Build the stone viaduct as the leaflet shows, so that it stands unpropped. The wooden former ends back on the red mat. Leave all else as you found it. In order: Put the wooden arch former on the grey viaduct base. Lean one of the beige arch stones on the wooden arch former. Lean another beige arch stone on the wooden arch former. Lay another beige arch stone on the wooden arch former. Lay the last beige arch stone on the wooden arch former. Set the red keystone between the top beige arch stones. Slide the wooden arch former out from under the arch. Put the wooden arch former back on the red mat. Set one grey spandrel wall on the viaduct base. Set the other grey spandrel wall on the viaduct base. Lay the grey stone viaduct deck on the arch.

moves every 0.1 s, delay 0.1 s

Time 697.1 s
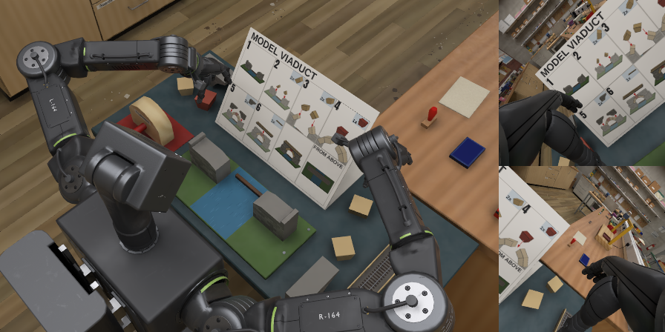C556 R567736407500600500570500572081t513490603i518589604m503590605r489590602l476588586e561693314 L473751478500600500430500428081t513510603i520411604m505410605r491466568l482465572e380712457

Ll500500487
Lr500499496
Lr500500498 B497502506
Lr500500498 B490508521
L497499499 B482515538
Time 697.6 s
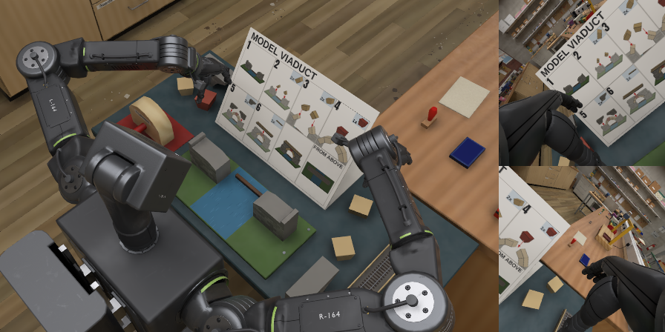C556 R566736408499600500569500573081t513490603i518589604m503590605r489590602l476588586e559693317 L470751479499600500431500427081t513511603i520411604m505410605r491466556l482468551e375712455

B476520550
B473521553
B476518547
B484512533
B493505515
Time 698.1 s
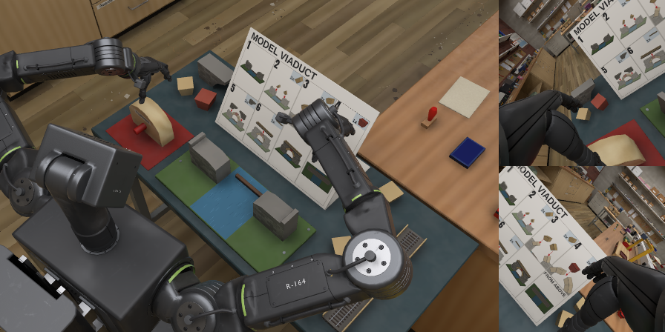C556 R534735426501600500555500584081t513490603i518589604m503590605r489590602l476588586e547693335 L427751479501600500445500416081t513511603i520411604m505410605r492467556l482468551e341712439

hold
hold
hold
hold
hold
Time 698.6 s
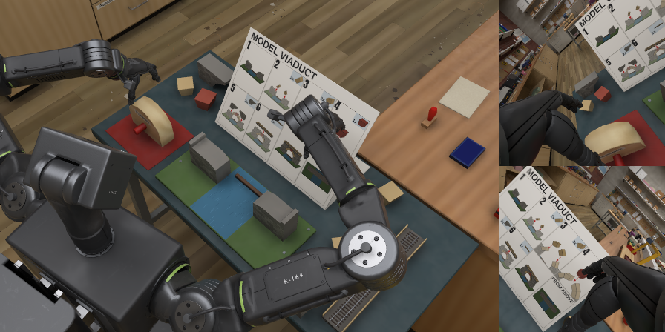C556 R534736428500600500554500584081t513490603i518589604m503590605r489590602l476588586e546693335 L427751478500600500446500416081t513511603i520411604m505410605r492467556l482468551e340712439

hold
hold
hold
Rr500499500
Ri501500500m501500500r500483501l501493503
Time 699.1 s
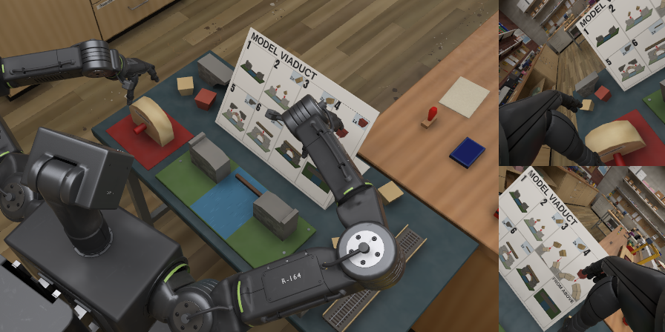C556 R534736427500600500554500584081t513490603i518589604m503590605r489590602l476588586e546693335 L426751478500600500446500416081t513511603i520411604m505410605r492467556l482468551e340712439

Ri502500500r501456489l503469505
Rm502500500r502448464l506449488
Rr502467456l505456464
Rr501489468l504480461
Rl500498478
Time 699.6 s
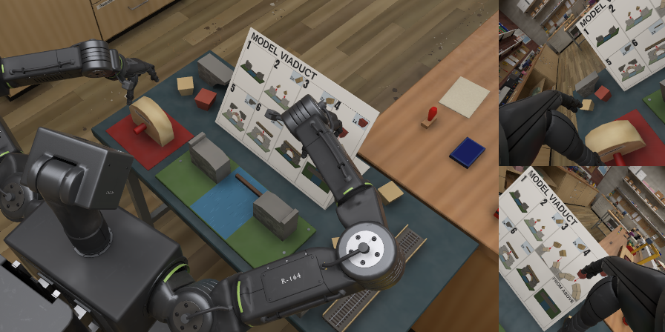C556 R534736427500600500554500584081t513490603i520589604m505590605r491534563l483532564e546693335 L426751478500600500446500416081t513511603i520411604m505410605r492467556l482468551e340712439

Rr500500496l500500495
R500499498500499499500t500502501i500495501m500497500l500500498 L500500499500501500500t500497501i500505501m500503500
R502500492501493497500t500505501i500493501m500495500 L500505503500504500500t500495501i500508501m500505500
R504502484502485493500t500504501m500495500 L499512507500508500500m500505500
R510509472503477490500t500505501m500495500 L499523510500512500500t500495500i500504500m500505500
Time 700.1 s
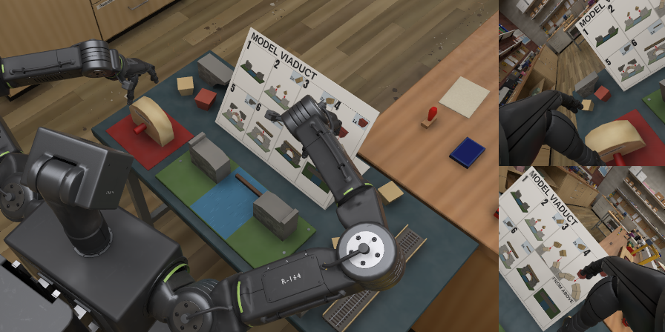C556 R534736426502600500550499587079t513493604i520583605m505586605r492534556l482533550e547694332 L426752479500600500444500417078t513507604i520418605m505414605r492467556l482468551e340713439

R515517463504472488500t500508501i500497500r500500499 L500531511501513500500t500495500m500505500
R520525458504469486500t500503500i500499500 L500534510501512500500t500494501i500503500m500502500l501499499
R523531458504467486500t500505500i500497500m500497500 L500530507501509500500t500486501i500507500m500507500r500500498l501499498
R524535463504466485500t500498500i500501500m500499500 L499520504500506500500t499500500i500499500m500501500r500499500l501500500
R525538469504466485500t500498500 Lt500503499i500497500l500500501
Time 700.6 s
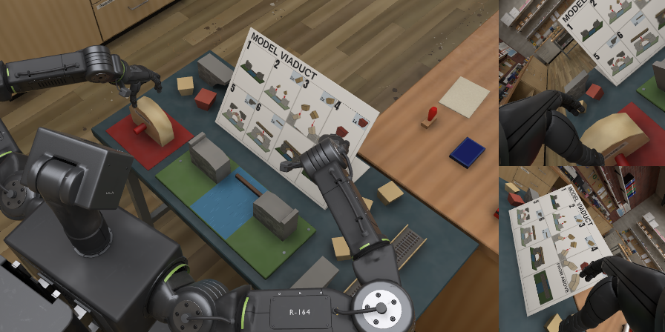C556 R542745412518598511508487599068t513500605i520579605m505581605r492534555l482533550e551710309 L426764483499600500431500427059t513495605i520425605m505422605r492466555l482467549e340717439

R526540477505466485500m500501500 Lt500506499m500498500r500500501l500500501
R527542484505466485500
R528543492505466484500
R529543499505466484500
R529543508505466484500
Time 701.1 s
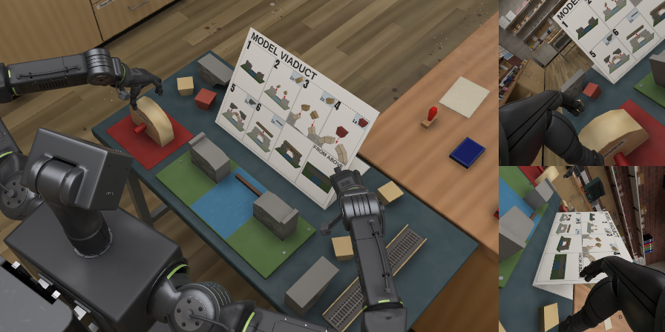C556 R554762405529591530456485588071t513497605i520581605m505581605r492534555l482533550e550721298 L426766484500600500430500428068t513501604i520420605m505420605r492466556l482467550e340717439

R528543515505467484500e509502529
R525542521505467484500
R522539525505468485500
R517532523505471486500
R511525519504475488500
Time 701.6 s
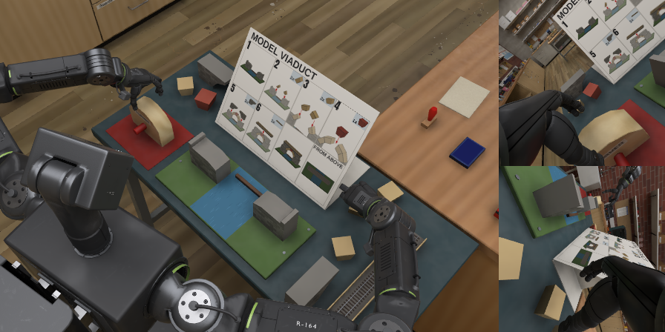C556 R565780413528582550418494556071t513497605i520581605m505581605r492534555l482533550e554725313 L426766484500600500430500428068t513501604i520420605m505420605r492466556l482467550e340717439

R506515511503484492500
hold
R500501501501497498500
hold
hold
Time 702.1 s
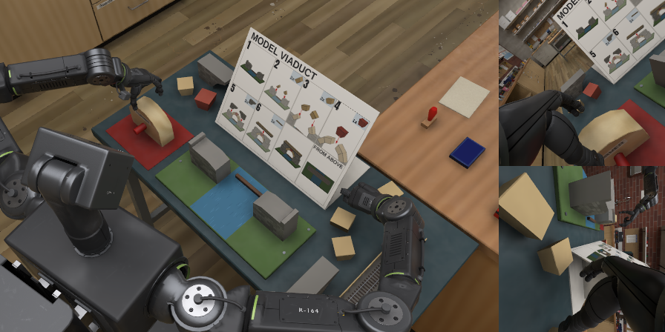C556 R567785418525578558408500540071t513497605i520581605m505581605r492534555l482533550e554727319 L426766484500600500430500428068t513501604i520420605m505420605r492466556l482467550e340717439

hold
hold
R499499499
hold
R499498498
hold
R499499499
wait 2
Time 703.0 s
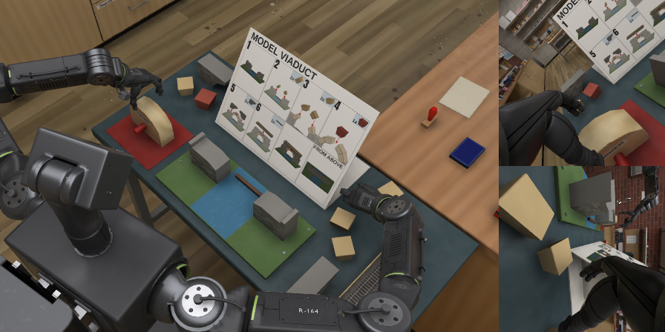C556 R567785417525578558408500540071t513497605i520581605m505581605r492534555l482533550e554727319 L426766484500600500430500428068t513501604i520420605m505420605r492466556l482467550e340717439

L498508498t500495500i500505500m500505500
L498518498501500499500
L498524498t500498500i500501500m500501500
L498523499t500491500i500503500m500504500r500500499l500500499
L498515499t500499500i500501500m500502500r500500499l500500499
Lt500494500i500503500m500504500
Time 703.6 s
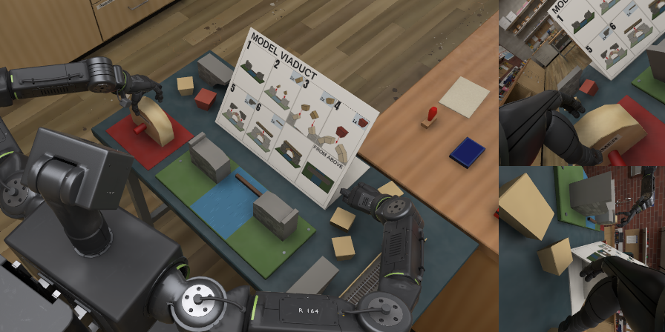C556 R567785418525578558408500540071t513497605i520581605m505581605r492534555l482533550e554727319 L426773483500600500430501428055t513493604i520425605m505426605r492466555l482467550e339720439

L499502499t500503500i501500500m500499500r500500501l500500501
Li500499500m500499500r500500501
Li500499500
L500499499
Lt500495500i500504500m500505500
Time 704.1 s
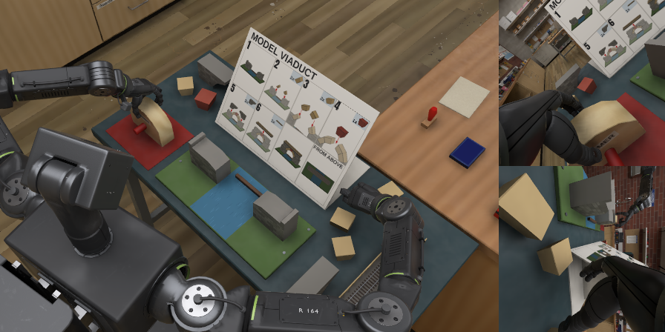C556 R567785418525578558408500540071t513497605i520581605m505581605r492534555l482533550e554727319 L425774483500600501430501428057t513495604i520426605m505426605r492466556l482467550e339720439

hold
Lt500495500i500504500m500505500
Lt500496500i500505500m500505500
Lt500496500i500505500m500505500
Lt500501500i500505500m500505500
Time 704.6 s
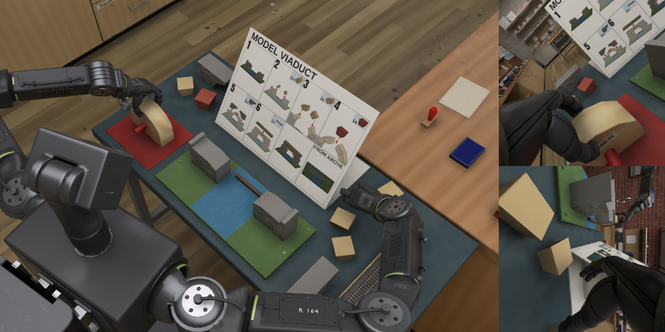C556 R567785418525578558408500540071t513497605i520581605m505581605r492534555l482533550e554727319 L426774483500600501430501428044t513490605i520433605m505433605r492466556l482467550e339720439

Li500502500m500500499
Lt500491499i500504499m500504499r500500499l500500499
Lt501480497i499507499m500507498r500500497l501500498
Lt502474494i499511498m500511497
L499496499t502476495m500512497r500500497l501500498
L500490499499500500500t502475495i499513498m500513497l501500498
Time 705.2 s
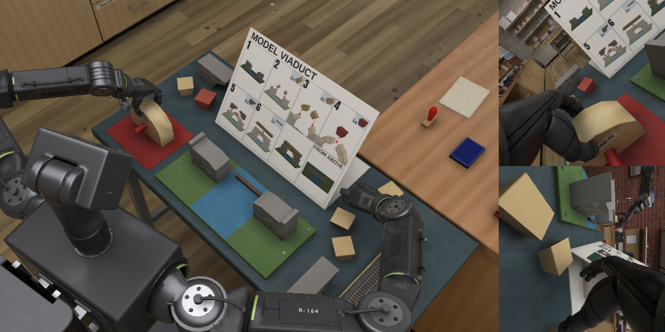C556 R567785418525578558408500540071t513497605i520581605m505581605r492534555l482533550e554727319 L425774483500600501430501428041t513487604i520434605m505434605r492466553l482467549e339720439

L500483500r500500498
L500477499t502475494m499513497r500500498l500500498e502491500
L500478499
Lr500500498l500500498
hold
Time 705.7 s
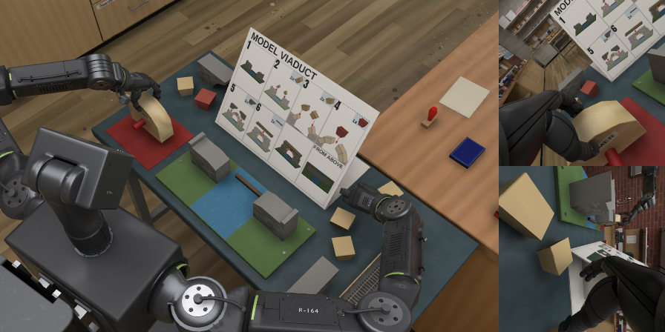C556 R567785418525578558408500540071t513497605i520581605m505581605r492534555l482533550e554727319 L426768483500600500430500428040t513488605i520435605m505435605r492467550l482467546e339717439

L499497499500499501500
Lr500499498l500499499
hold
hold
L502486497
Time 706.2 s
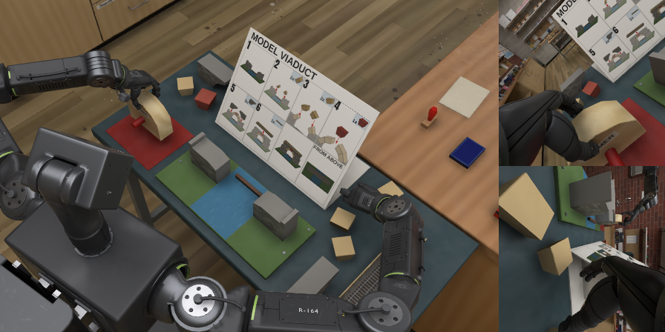C556 R567785418525578558408500540071t513497605i520581605m505581605r492534555l482533550e554727319 L425767483499600500431499428040t513488605i520434605m505435605r492466548l482466544e339717439

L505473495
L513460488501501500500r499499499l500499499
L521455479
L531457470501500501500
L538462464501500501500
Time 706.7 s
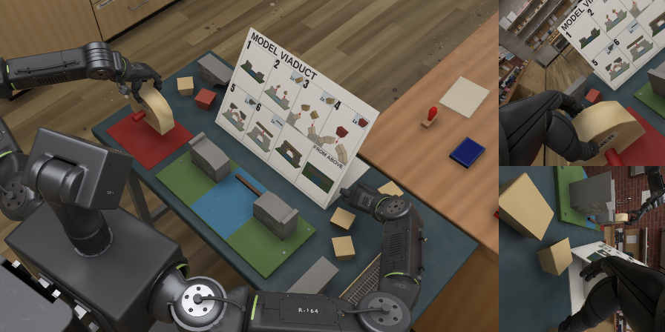C556 R567785418525578558408500540071t513497605i520581605m505581605r492534555l482533550e554727319 L430754479499600500430500428040t513488604i520434605m505435605r491465547l482465543e343712441

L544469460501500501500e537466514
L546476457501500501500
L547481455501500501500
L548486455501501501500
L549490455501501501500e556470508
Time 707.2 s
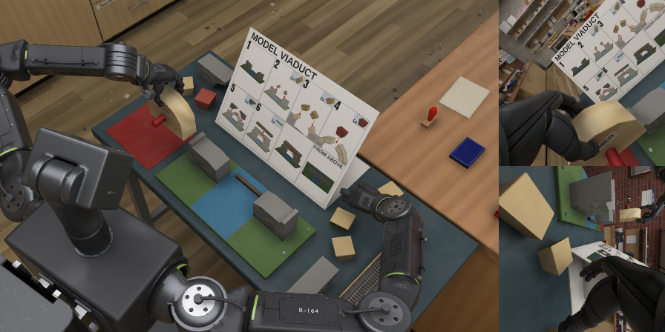C556 R567785418525578558408500540071t513497605i520581605m505581605r492534555l482533550e554727319 L450743462497600502431500428040t513487605i520434605m505435605r491465547l482465543e361698447

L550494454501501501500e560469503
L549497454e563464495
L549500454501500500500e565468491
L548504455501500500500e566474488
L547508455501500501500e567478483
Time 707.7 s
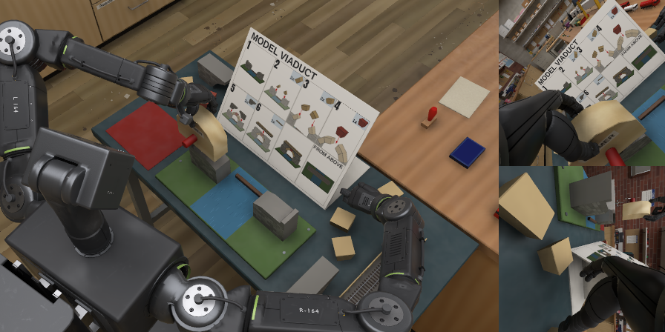C556 R567785417525578558408500540071t513497605i520581605m505581605r492534555l482533550e554727319 L472742444495600504430499428040t513487604i520434605m505435605r491465547l482465543e387684446

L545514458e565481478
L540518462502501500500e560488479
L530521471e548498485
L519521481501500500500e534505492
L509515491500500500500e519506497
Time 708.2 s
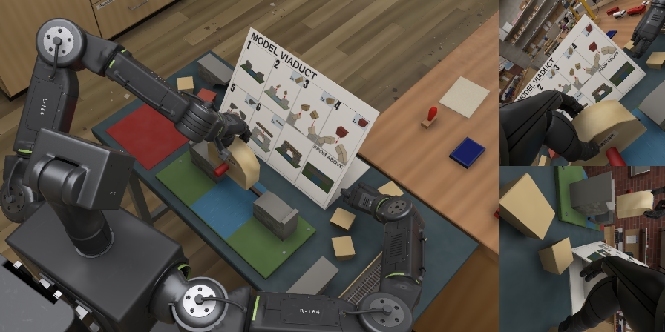C556 R568785417525578558408500540071t513497605i520581605m505581605r492534555l482533550e554727319 L489749428494600506430500429040t513487605i520434605m505435605r491465547l482465543e411680438

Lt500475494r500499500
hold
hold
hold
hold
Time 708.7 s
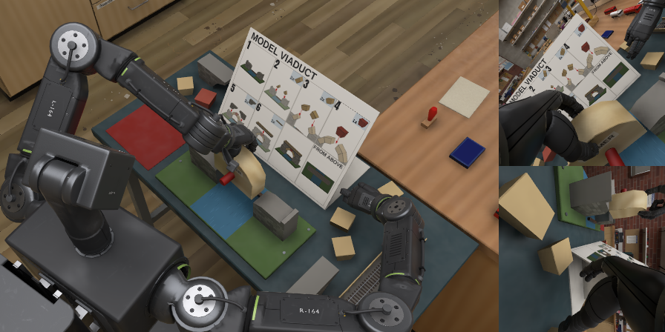C556 R567785417525578558408500540071t513497605i520581605m505581605r492534555l482533550e554727319 L491752427494600506430500429040t512487604i520434605m505434605r491464547l482465543e413681438

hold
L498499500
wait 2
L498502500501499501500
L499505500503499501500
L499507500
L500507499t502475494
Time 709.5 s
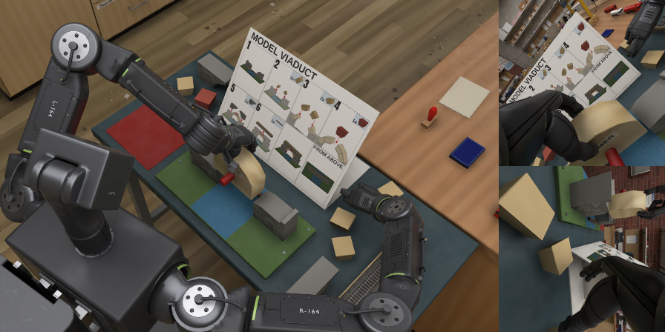C556 R567785417525578558408500540071t513497605i520581605m505581605r492534555l482533550e554727319 L491753427493600507430500428040t512487604i520434605m505434605r491464547l482465543e414681438

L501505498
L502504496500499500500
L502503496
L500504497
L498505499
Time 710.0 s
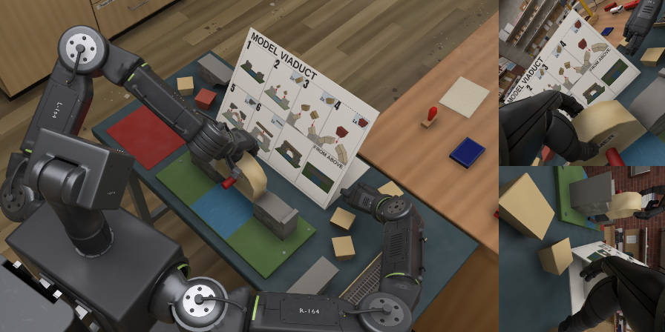C556 R567785417525578558408500540071t513497605i520581605m505581605r492534555l482533550e554727319 L492756426492599508431501428040t512487604i520434605m505434605r491464547l482465543e417682438

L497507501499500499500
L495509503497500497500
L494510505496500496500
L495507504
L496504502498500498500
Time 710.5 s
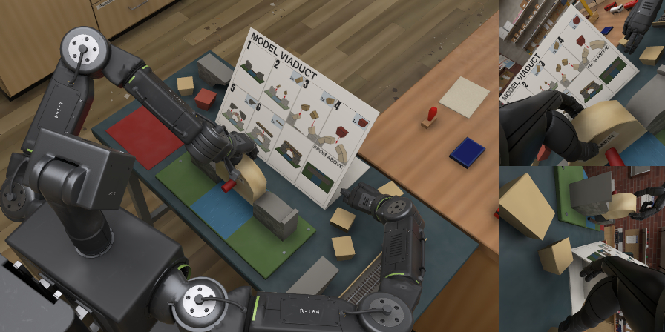C556 R567785417525578558408500540071t513497605i520581605m505581605r492534555l482533550e554727319 L491760427495600505431500427040t512487604i520434605m505434605r491464547l482465543e415685440

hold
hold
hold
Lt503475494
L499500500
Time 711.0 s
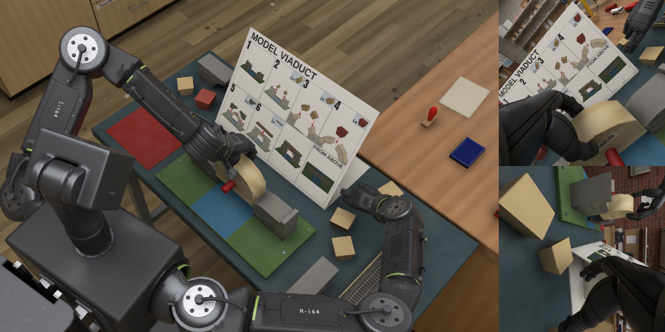C556 R567785417525578558408500540071t513497605i520581605m505581605r492534555l482533550e554727319 L491761427496600504431500427040t512487604i520434605m505434605r491464547l482465543e414686441

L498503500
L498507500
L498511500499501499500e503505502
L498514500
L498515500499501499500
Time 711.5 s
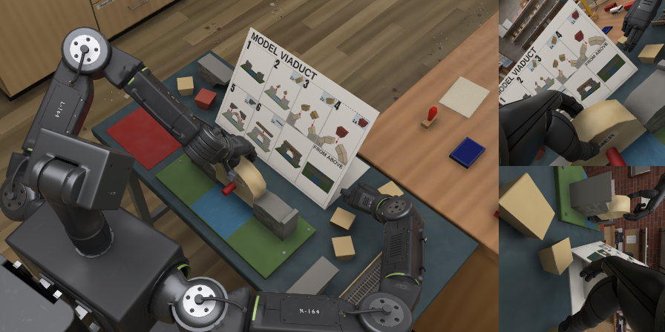C556 R567785417525578558408500540071t513497605i520581605m505581605r492534555l482533550e554727319 L491765428497600503431500428040t513488605i520434605m505435605r491464547l482465543e415687442

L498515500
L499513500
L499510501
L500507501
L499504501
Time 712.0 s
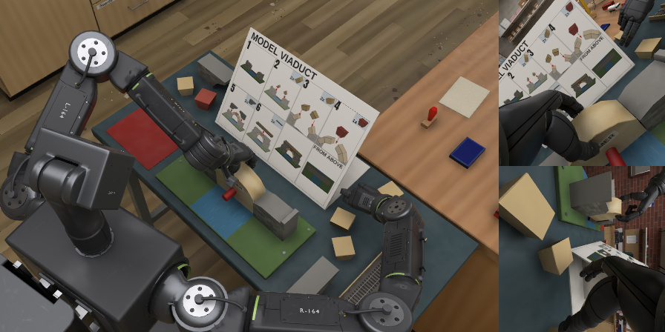C556 R567785417525578558408500540071t513497605i520581605m505581605r492534555l482533550e554727319 L491771428497600503430500428040t513488605i520434605m505435605r491464547l482465543e417691443

hold
hold
hold
R496494491500501500500 L499500500t500481496i499510498m500510497
R492490481 Lt500494499i500503499m500503499
R488487468500502500500 Lt500501500i500499500m500499500
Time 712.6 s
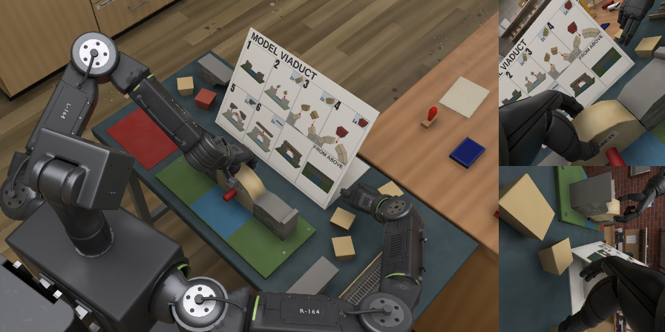C556 R567784416525578558409500541071t513497605i520581605m505581605r492534555l482533550e554727315 L491772428497600503430500428041t513488605i520434605m505435605r491464547l482465543e417692443

R484488459500503500500 L498498499t500501500i500498500
R478489454500504500500 Lt500501500i500498500m500498500
R473493457500504500500 Lt500501500i500498500m500498500
R472501482500505500500 Lt500505500i500495500m500494500r500501501l500500501
R475508509500505501500 Lt500509500i500490500m500490500r500502503l500500502
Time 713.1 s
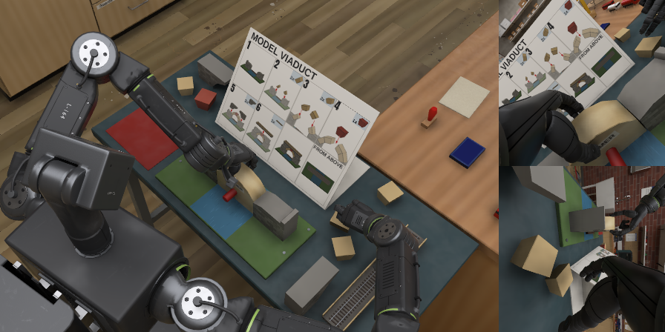C556 R560780399529577556411500545071t513497605i520581605m505581605r492534555l482533550e549727296 L491772428497600503430500428047t513491604i520431605m505431606r491464547l482465543e417691443

R482513527500504501500e509498524 Lt500512500i500488500m500488500r500501505l500501502
R489513529500503500500e510497528 Ll501502504
R494509519500502500500e508498521 Lr500500502l500501503
Re503499511 L499497499r500500502l500500503
R498500502 L498485499
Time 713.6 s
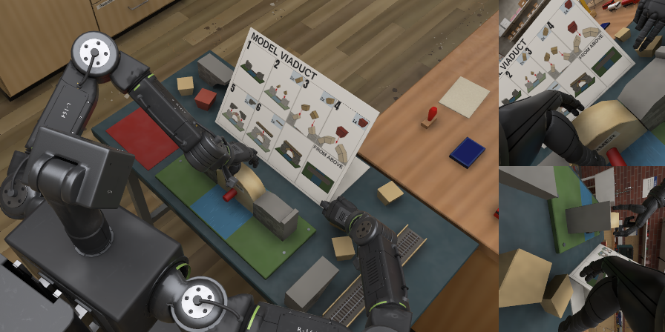C556 R554785408531578555413500550071t513497605i520581605m505581605r492534555l482533550e552726305 L491772428497600503430500428072t513504604i520419605m505419606r491466552l482467547e417691443

L498474502500499500500t500499500r500500502
L494470515500493501500r500500502e485484497
L490474531500487502500l501500501e484487498
L483484547501483503500e480493503
L478494557501483504500e478501508
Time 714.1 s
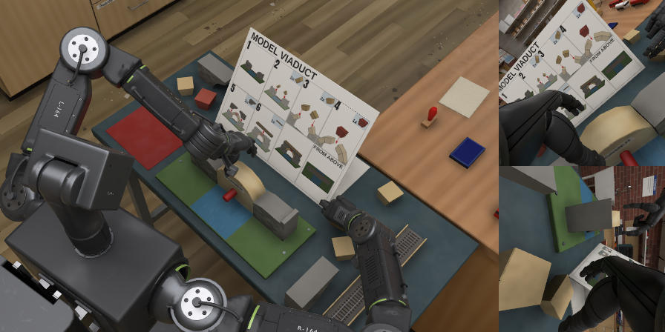C556 R554785408531578555413500550071t513497605i520581605m505581605r492534555l482533550e552726305 L489762435496600502437499422072t513503605i520418605m505419606r491466555l482466549e411686443

L474501562501483503500l500501501e477506511
L471505565501484503500e477509512
L470508565501484503500e479510511
L470510564502485503500
L470511563502485504500
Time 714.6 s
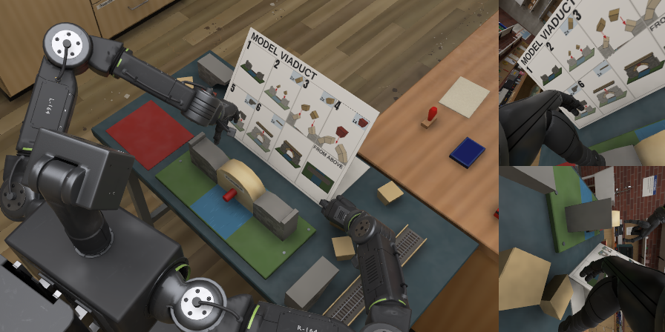C556 R554785408531578555413500550071t513497605i520581605m505581605r492534555l482533550e552726305 L478764461491600501458497409072t513503605i520418605m505419606r491466555l482467550e401690447

L470512563502485504500
L469514564502485503500e491516509
L469515563502486503500e493518509
L469516563502486503500e493527512
L469517562502485503500
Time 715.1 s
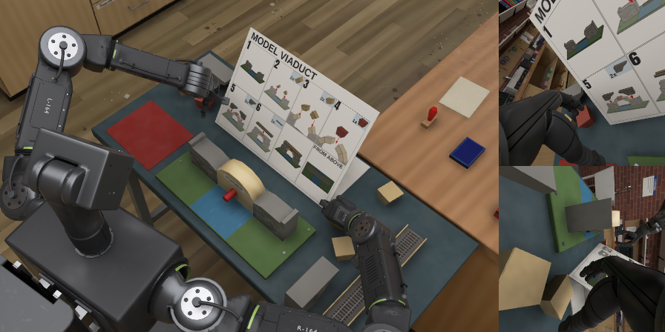C556 R554785408531578555413500550071t513497605i520581605m505581605r492534555l482533550e552726305 L465769488485599500478497402072t513503605i520418605m505418606r491466555l482467550e396697452

L468518562502485503500
L468520561502485503500
L469522559502484503500
L471524556502484503500
L475526545502484503500
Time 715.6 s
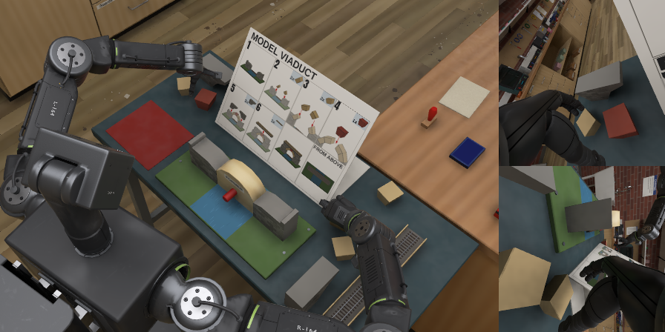C556 R554785408531578555413500550071t513497605i520581605m505581605r492534555l482533550e552726305 L451778514481598497501497400072t513503605i520418605m505418606r491466555l482467550e398710455

L481526532502485503500
L488519517
L494510507502495501500
hold
hold
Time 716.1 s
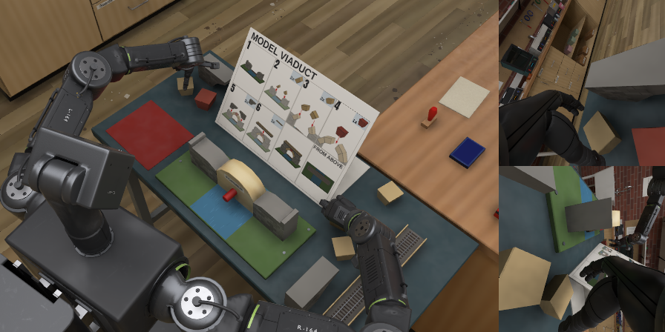C556 R554785408531578555413500550071t513497605i520581605m505581605r492534555l482533550e552726305 L445786524478598495517498402072t513503605i520418605m505418606r491466555l482467550e403718456

L500500499
hold
hold
hold
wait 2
R499508499t500504500i500495500m500495500
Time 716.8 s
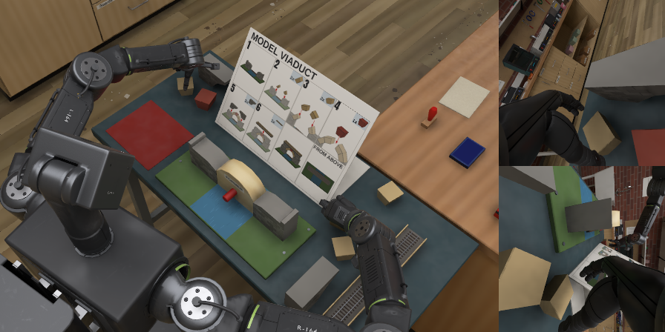C556 R554785408531578555413500550071t513497605i520581605m505581605r492534555l482533550e552726305 L445786524478598495517499402072t513503605i520418605m505418606r491466555l482467550e404718456

R500517499
R500522499 L500500499
R500521499t500502500
R499514499t500510500i500494500m500494499r500500499l500500498
Rt499500500i500499500m500499500r500500501l501500500
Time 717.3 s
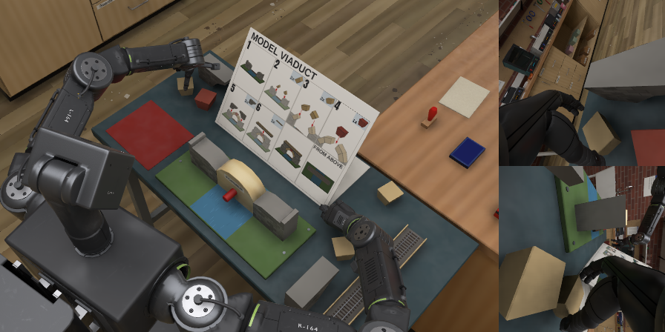C556 R554793408531578555413500550061t513502605i520576605m505576605r492534555l482533550e553728306 L445786524478598495517499402072t513503605i520418605m505418606r491466555l482467550e404718455

Rt500498499i500501500m500501500r500500501 L498499499
R499500500l500500501
hold
hold
Rt500507500i500495500m500495500
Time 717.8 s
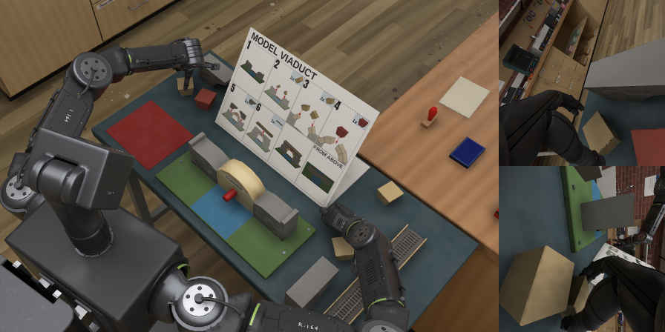C556 R554794408531578555413500550061t513502604i520576605m505576605r492534556l482533550e553729307 L445786524478598495517499402072t513503605i520418605m505418606r491466555l482467550e404718456

hold
Rt500507500i500495500m500495500
Rt500501500i500495500m500495500
Ri500495500m500495500
Ri500501500m500498500
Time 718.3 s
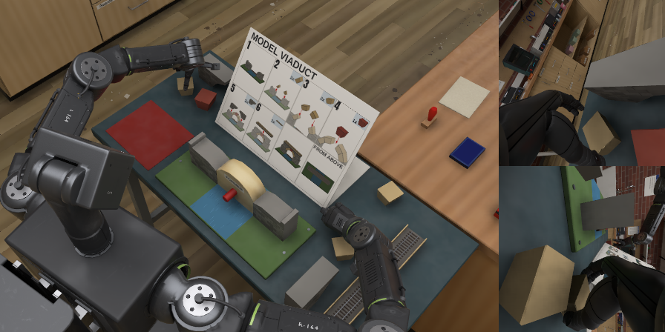C556 R554794408531578555413500550048t513508604i520568605m505568605r492534556l482533550e553729307 L445786524478598495517499402072t513503605i520418605m505418606r491466555l482467550e404718456

Rt500510500i500499500m500499500r500500499l500500499
Rt501518498i500494499m500496499r500500497l501500498
Rt501522497i499491499m500492498
Ri499490499m500490498r500500497l501500498
R499495499t501520497i499489499m499489498l501500498
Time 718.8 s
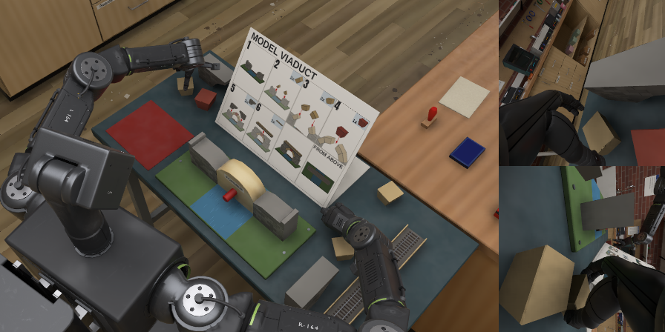C556 R554794408531578555413500550045t513511604i520569605m506569605r492534553l482533548e553729307 L445786524478598495517499402072t513503605i520418605m505418606r491466555l482467550e404718456

R499489499500499499500r500500498
R499483500r500500498l500500498
R498479500
R499480500t501521496m500490498r500500498l500500498
R499487499
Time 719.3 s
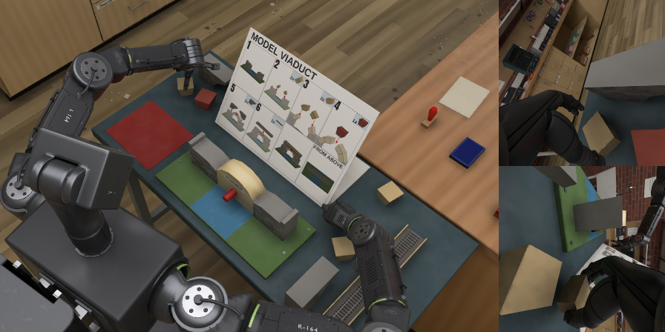C556 R554789408531578555413500549045t513511604i519568605m505568605r492533550l482533546e552727306 L445786524478598495517499402072t513503605i520418605m505418606r491466555l482467550e404718456

hold
Rr500501498l500501499
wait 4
R498499500r500501499l500501499
hold
hold
hold
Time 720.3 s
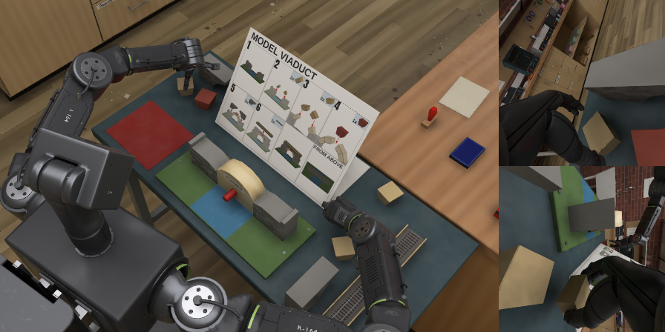C556 R554786408531578555413500549045t513511604i520568605m505568605r492535547l482535543e552727305 L445786524478598495517499402072t513503605i520418605m505418606r491466555l482467550e404718456

R495493501499507504500r499501500e500494501 Le503502500
R491486503499514509500e499492500
R484478506498522513500e499487500
R477473508498527517500e500489500
R471469510498529519500
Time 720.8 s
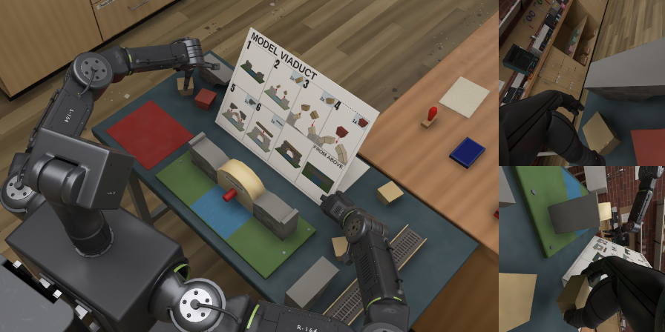C556 R550781409532583546426492567045t513511604i520568605m505568605r491536547l482535543e552723304 L445786524478598495517499402072t513503605i520418605m505418606r491466555l482467550e404718455

R467468511498531520500
R464468512498532520500
R463469512498533520500
R463470512499533520500
R462471512499533520500
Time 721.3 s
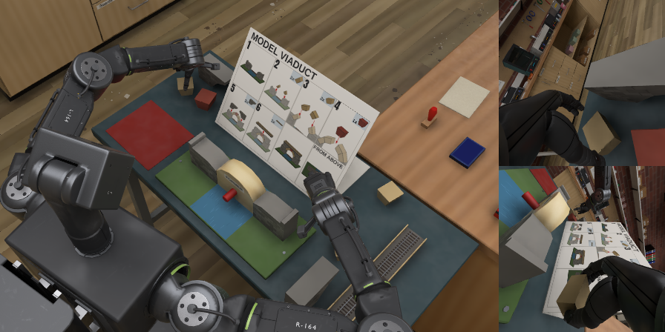C556 R535769413524593528468480593045t513511604i520568605m505568605r491536547l482535543e553720309 L445786524478598495517499402072t513503605i520418605m505418606r491466555l482467550e404718455

R462474511499533520500
R462477510498532521500
R463481508498532521500
R463484507498532520500e499482543
R464489505498532520500e497479542
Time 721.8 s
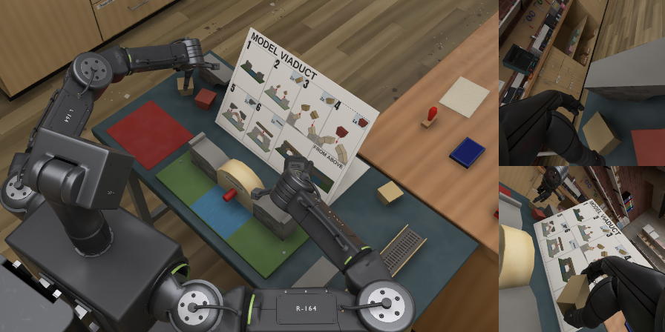C556 R519760417506598518520482596045t513511604i520568605m505568605r491536547l482535543e554715323 L445786524478598495517499402072t513503605i520418605m505418606r491466555l482467550e404718456

R465495502498532520500
R469505498498531519500e494489538
R473514495498529518500e494491533
R481522492498523515500e493491525
R488524491498517511500e495493517
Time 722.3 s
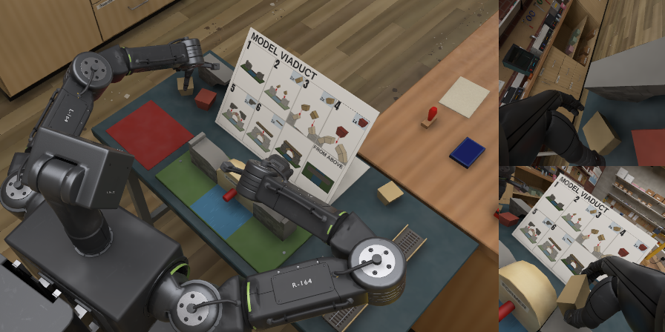C556 R506763416486598516562496578045t513511604i520568605m505568605r491536547l482535543e551709338 L445786525478598495517499402072t513503605i520418605m505418606r491466555l482467550e404718456

R494518493499511507500e497495509
Re499498504
hold
hold
hold
R499503499499500500500
